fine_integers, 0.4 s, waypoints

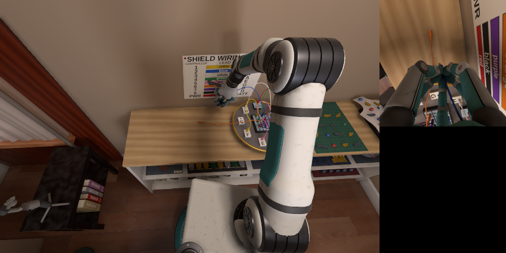R 626 130 163, 2 20 -98, 57 -81 -15, 7, tips 0 -12 143, 10 -4 143, 7 9 143, -7 9 143, -10 -3 142. Base. Camera 11 199 864, 53 9 -85, 16 -99 0
62645,13038,16302,-28174,-8789,-1183,652,0,-1194,14322,1041,-367,14252,672,874,14255,-667,851,14262,-1016,-347,14250,0,0,0

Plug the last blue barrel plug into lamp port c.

63495,5157,23478,-25889,-14831,-2035,0,0,77,13512,-915,296,12798,-539,-684,12899,585,-709,12857,946,257,12790,-4,15,0
